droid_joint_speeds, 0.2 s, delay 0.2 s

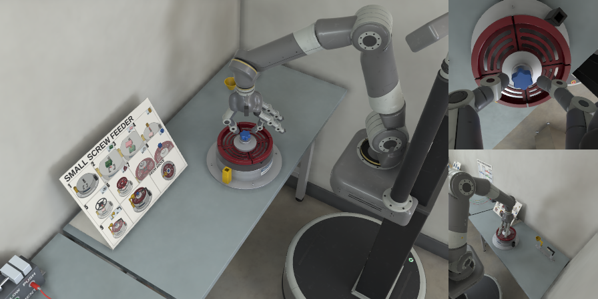R joints -31 13 -13 113 -15 66 144, 493 146 163, -3 -2 -100, -82 -57 3, 42, tips 0 -34 176, 30 125 157, 0 31 178, -30 124 157. Torso joints 684. Base. Camera -129 1231 1415, 37 -57 -74, -84 -55 0

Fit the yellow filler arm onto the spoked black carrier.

[0.20, 0.20, -0.21, -0.29, -0.13, 0.07, 0.03, 0.82, 0.000, 0.018, 0.000, 0.000, 0.000, 0.000, 0.000, -0.019, 0.000, 0.000, 0.000, 0.000, 0.000, 0.000, 0.000, 0.00]
